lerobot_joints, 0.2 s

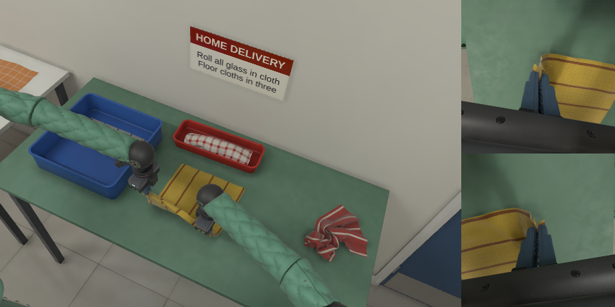R joints 91 51 -103 118 84 -78 -22, 670 -198 944, 1 0 -100, -100 0 -1, 4. L joints 95 36 -103 115 89 -79 -11, 671 58 988, 1 0 -100, 100 1 1, 3. Torso joints 713. Camera 115 -472 2140, 58 24 -78, 47 -88 8
{"right_j1.pos": 90.9, "right_j2.pos": 50.6, "right_j3.pos": -103.1, "right_j4.pos": 118.3, "right_j5.pos": 83.6, "right_j6.pos": -78.5, "right_j7.pos": -21.5, "right_grip.pos": 3, "left_j1.pos": 95.4, "left_j2.pos": 36.2, "left_j3.pos": -103.1, "left_j4.pos": 115.5, "left_j5.pos": 88.6, "left_j6.pos": -79.0, "left_j7.pos": -10.7, "left_grip.pos": 2, "t1.pos": 712.7}

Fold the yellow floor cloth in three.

{"right_j1.pos": 89.0, "right_j2.pos": 51.2, "right_j3.pos": -104.6, "right_j4.pos": 120.6, "right_j5.pos": 80.6, "right_j6.pos": -77.1, "right_j7.pos": -19.3, "right_grip.pos": 3, "left_j1.pos": 93.6, "left_j2.pos": 36.6, "left_j3.pos": -104.4, "left_j4.pos": 118.1, "left_j5.pos": 85.8, "left_j6.pos": -77.9, "left_j7.pos": -8.0, "left_grip.pos": 3, "t1.pos": 716.3}
